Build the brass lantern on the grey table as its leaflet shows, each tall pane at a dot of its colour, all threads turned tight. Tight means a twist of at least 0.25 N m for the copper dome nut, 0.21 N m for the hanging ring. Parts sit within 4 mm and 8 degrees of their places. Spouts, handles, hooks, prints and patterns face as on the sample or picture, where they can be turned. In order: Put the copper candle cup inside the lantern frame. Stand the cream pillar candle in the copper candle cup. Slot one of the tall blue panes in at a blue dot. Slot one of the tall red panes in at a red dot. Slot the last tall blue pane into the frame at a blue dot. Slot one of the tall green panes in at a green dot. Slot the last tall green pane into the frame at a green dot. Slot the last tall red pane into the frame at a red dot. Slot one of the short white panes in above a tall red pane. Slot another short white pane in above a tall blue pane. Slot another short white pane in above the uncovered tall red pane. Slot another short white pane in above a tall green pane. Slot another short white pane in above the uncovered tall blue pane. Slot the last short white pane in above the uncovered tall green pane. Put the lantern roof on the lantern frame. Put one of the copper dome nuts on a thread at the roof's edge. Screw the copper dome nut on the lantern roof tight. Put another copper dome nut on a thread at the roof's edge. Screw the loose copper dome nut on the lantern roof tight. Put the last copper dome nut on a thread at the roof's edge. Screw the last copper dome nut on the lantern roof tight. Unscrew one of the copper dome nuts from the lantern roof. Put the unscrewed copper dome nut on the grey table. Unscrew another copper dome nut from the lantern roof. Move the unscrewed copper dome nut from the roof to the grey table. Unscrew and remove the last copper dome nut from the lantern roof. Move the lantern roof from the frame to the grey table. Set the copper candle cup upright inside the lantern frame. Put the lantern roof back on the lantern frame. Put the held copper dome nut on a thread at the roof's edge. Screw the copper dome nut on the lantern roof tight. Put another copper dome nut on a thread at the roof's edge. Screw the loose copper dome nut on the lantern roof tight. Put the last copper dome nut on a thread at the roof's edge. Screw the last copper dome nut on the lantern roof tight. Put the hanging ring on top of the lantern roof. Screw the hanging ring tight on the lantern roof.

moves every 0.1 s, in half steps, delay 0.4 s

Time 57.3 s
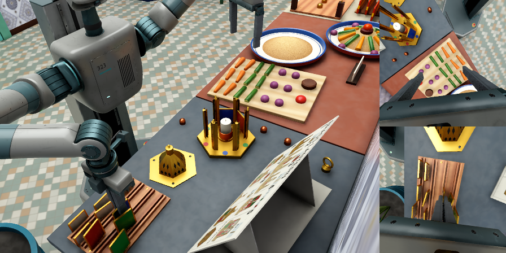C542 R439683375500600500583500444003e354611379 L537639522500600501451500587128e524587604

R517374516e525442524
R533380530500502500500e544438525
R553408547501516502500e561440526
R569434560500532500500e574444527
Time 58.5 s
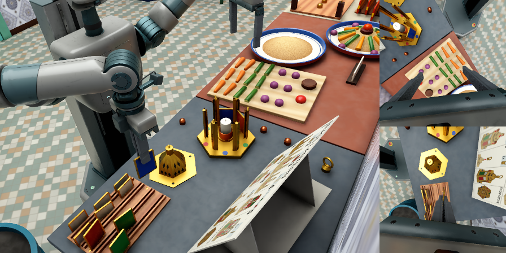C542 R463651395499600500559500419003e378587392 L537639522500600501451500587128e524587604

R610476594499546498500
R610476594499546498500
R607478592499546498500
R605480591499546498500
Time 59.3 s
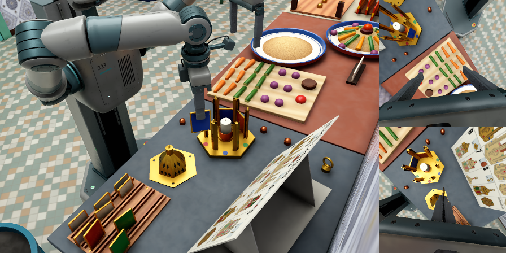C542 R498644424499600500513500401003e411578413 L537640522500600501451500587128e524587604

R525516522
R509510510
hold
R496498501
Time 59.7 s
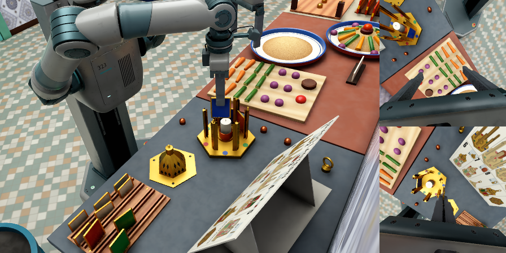C542 R511644436500600500491500400003e425577426 L537640522500600500451500587128e524587604

hold
hold
hold
hold
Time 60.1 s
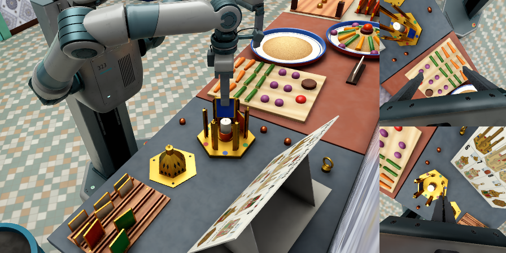C542 R514646438500600500490500400003e428579428 L537639522500600500451500587128e524587604

R496498499
R495498497
hold
R496498499
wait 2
R496510501
R496524499502500499500
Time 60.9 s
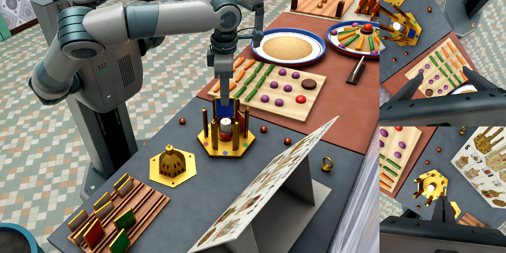C542 R514646438500600500490500400003e428579428 L537640522500600500451500587128e524587604

R496536499
R496538499
R496540501
R496546501
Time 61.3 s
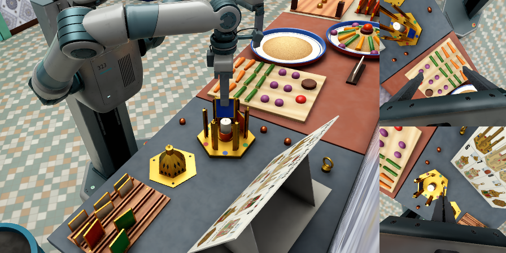C542 R513647438500600500490500400003e428579427 L537639522500600500451500587128e524587604

R498564501
R498584499e515528485
R498600499
R496604501
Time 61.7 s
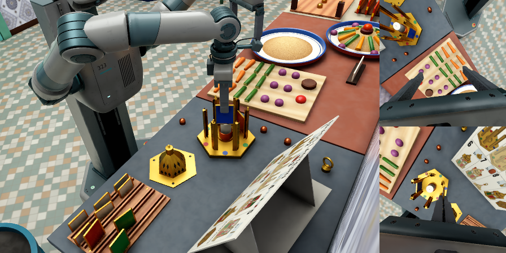C542 R513653438500600501490501400003e428581425 L537640522500600500451500587128e524587604

R496590501
R496570501
R498550501
R498534499
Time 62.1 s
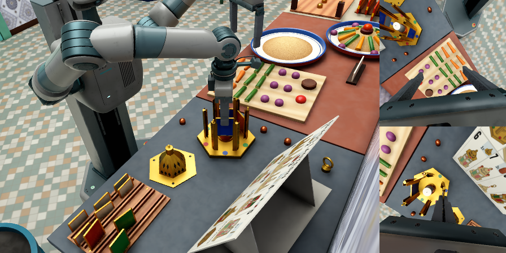C542 R513667438500600501490501400003e430584423 L537640522500600500451500587128e524587604

R498520499
hold
hold
hold
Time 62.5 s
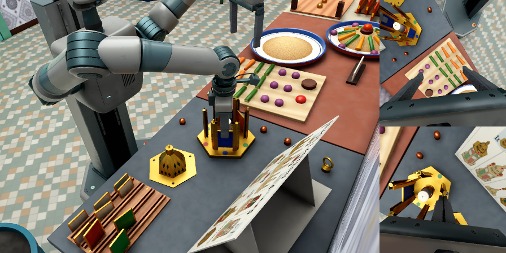C542 R513679438500600501490501400003e432589420 L537639522500600500451500587128e524587604

R496498501500500500511
hold
hold
hold
R498488501
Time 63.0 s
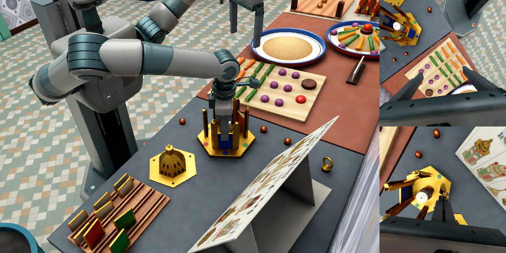C542 R513681438500600501490501400003e433590420 L537639522500600500451500587128e524587604

R498468499
R498438499
R498404499e489466520
R496378499
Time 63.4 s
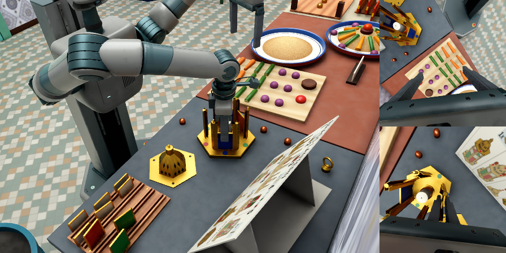C542 R513681438500600501490501400014e433590420 L537640522500600500451500587128e524587604

R493362496
R479368485500496500500
R459384464500492500500
R436416441500482500500
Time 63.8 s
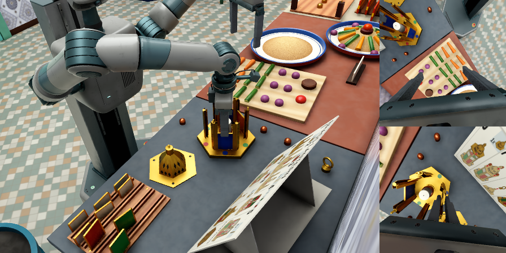C542 R513671438500600501490501400014e430585422 L537639522500600500451500587128e524587604

R417454419500472500500e425486446
R404488409500464500500
R401514405500462500500
R399526406501464502500
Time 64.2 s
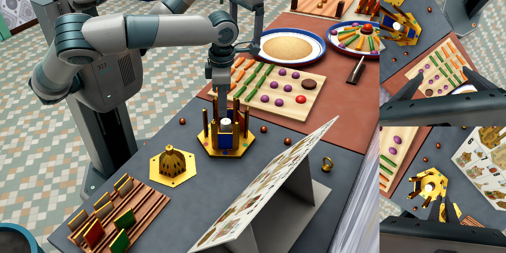C542 R510650435500600501493501400014e423579422 L537640522500600500451500587128e524587604

R399532406501466502500
R398534404499466502500e409528428
R398534404498466501500e406532433
R398534404498466501500e406534439
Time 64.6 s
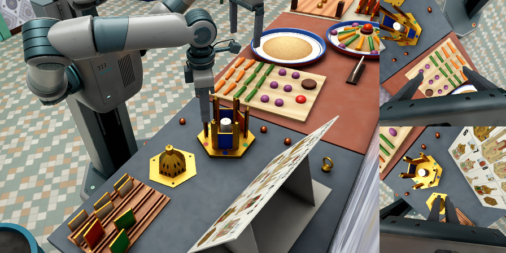C542 R497647422501600501510501400014e411578413 L537639522500600500451500587128e524587604

R398534404500466500500e407542441
R398534404501466502500e408546445
R398534404500466500500e409548449
R399534406500466500500e410550455
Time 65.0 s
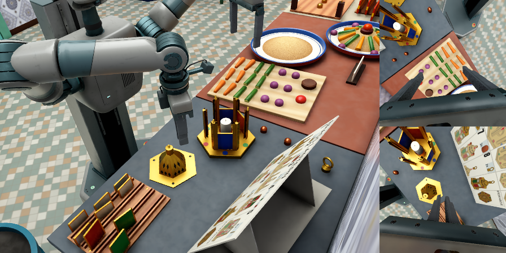C542 R479653404500600500531500405014e391584397 L537639522500600500451500587128e524587605

R399536406500466500500e412552460
R402540409501466502500
R407548414499466502500
R424550430498472501500
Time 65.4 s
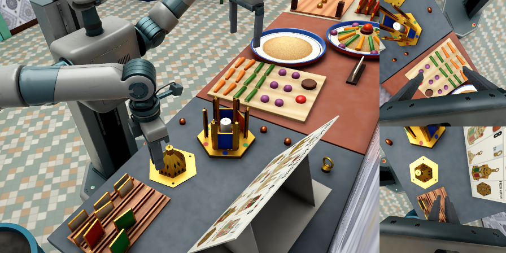C542 R464659390500600501547500412014e379589390 L537639522500600500451500587128e524587605

R447550451
R470538473
R487524489
hold
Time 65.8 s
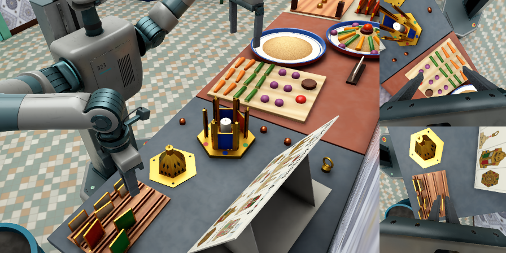C542 R447667373500600501565501424014e361601383 L537639522500600500451500587128e524587605

hold
hold
hold
hold
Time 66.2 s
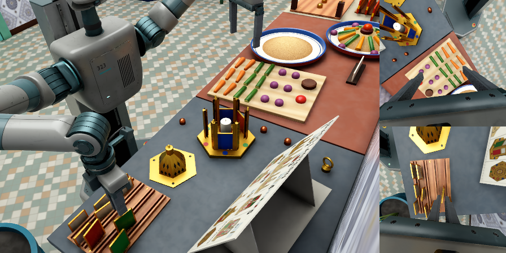C542 R441673368500600501569500428014e357605381 L537639522500600501451500587128e524587605

hold
R501498504
hold
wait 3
R498508501
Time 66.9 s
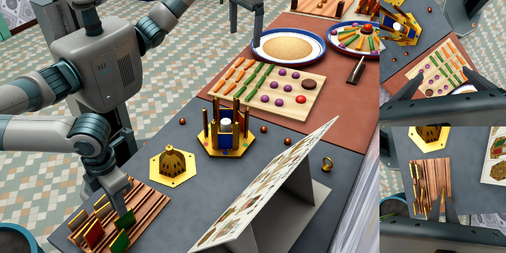C542 R441673368500600500569500428014e357605381 L537639522500600501451500587128e524587604

R498520501
R498538501
R498548501e502536485
R498546501
R498536501
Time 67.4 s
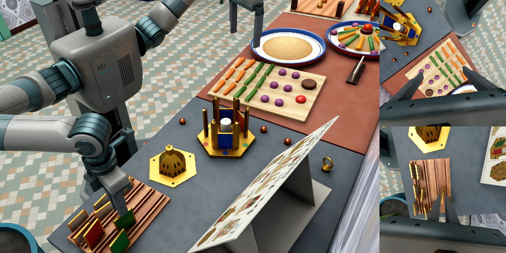C542 R442674368500600500569500428014e357605381 L537639522500600501451500587128e524587604

R498522501
hold
hold
hold
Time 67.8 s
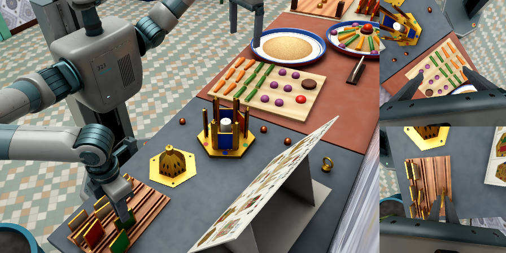C542 R442681368500600500569500428014e357609380 L537639522500600501451500587128e524587604

R501498502500500500486
hold
R499498502
hold
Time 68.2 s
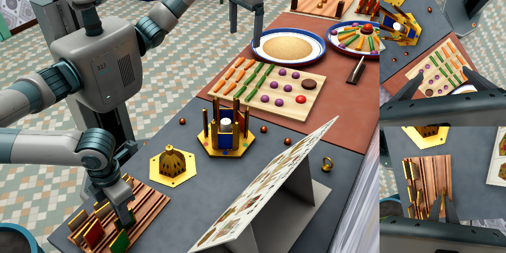C542 R442683368500600500569500428014e357611379 L537639522500600501451500587128e524587605

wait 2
R500480500
R500456500
R500418500
R499390504
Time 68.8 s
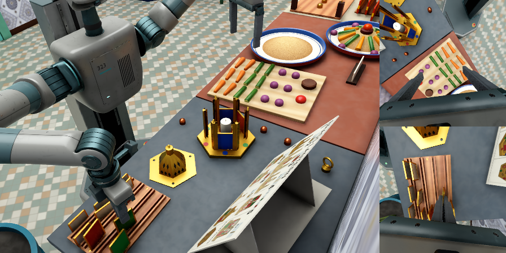C542 R442683368500600500569500428003e357611379 L537639522500600501451500587128e524587604

R510374520e521444523
R522378540e532438526
R542402569499496502500e549438528
R557428592500494500500e560446527
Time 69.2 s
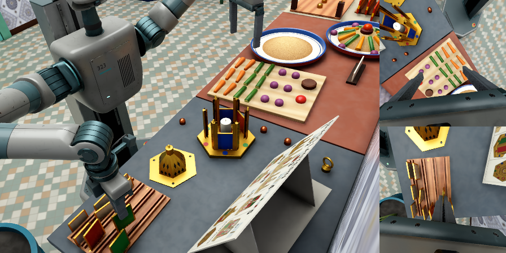C542 R442676368500600500569500428003e357609380 L537639522500600501451500587128e524587604

R568454610500492500500
R572466617500492500500
R573476619
R575478618502494499500e584460532
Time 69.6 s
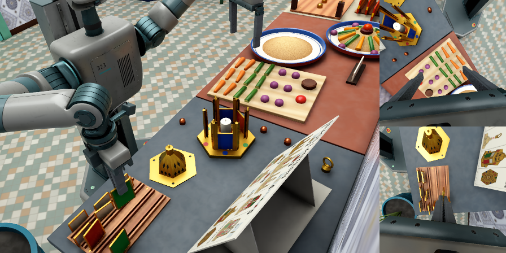C542 R446657375500600500570500428003e361600384 L537639522500600501451500587128e524587604

R575480618502494499500e585462536
R575480620501492498500e587462542
R573480621499492498500e590466545
R573480621e591468551
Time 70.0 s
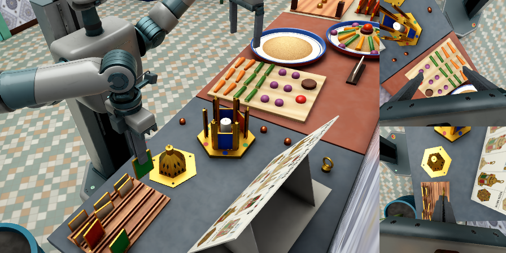C542 R458651393499600499573500431003e372592388 L537639522500600501451500587128e524587604

R575478620502494499500e594470554
R575480618502494499500e593472559
R575480618502492499500e595476563
R573480619e594480569
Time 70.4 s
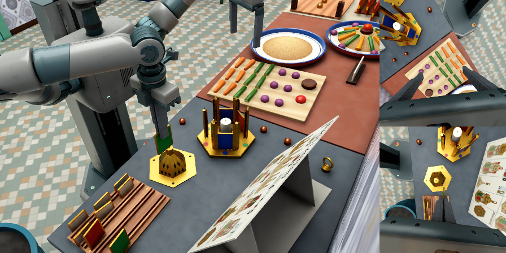C542 R471648413500600499575500434003e386585395 L537640522500600501451499587128e524587604

R573480619499492498500e593484573
R573482619499492498500e593488578
R572488617499492498500e591492578
R568496610502494499500e586498576
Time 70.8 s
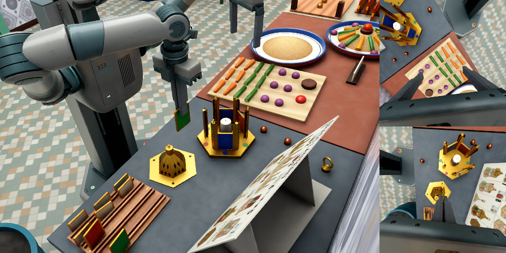C542 R485645435499600500578501437003e405579408 L537640522500600501451500587128e524587604

R554508587
R535518559
R517516531499498498500
hold
